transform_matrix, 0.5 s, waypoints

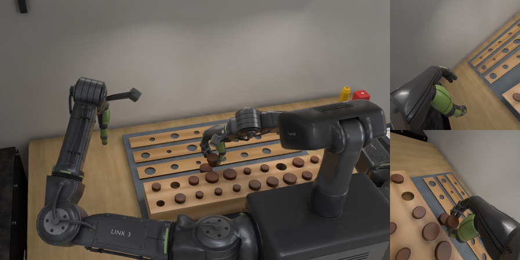R 489 76 126, 2 1 -100, 91 42 3, 30, tips 15 23 124, 24 68 125, 6 68 125, -10 41 58, -22 41 52. L 501 394 280, 3 0 -100, -100 9 -3, 71, tips 15 -4 124, 23 -89 125, 6 -90 125, -10 -40 66, -22 -39 59. Base. Camera -486 434 1035, 75 -23 -61, -27 -96 3
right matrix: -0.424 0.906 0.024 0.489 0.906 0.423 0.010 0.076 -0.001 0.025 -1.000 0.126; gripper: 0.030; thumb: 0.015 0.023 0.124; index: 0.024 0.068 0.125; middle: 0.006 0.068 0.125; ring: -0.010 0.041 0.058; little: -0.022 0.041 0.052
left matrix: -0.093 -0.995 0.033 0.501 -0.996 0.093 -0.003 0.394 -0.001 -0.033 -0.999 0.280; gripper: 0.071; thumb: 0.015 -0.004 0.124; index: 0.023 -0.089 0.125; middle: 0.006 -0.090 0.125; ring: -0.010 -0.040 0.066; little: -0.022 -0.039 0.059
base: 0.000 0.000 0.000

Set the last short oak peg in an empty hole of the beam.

right matrix: -0.540 0.841 0.025 0.449 0.842 0.540 0.012 0.189 -0.003 0.027 -1.000 0.138; gripper: 0.015; thumb: 0.016 0.040 0.120; index: 0.023 0.060 0.123; middle: 0.006 0.060 0.123; ring: -0.011 0.043 0.055; little: -0.022 0.042 0.051
left matrix: -0.094 -0.995 0.033 0.501 -0.996 0.093 -0.002 0.394 -0.001 -0.033 -0.999 0.281; index: 0.023 -0.090 0.125
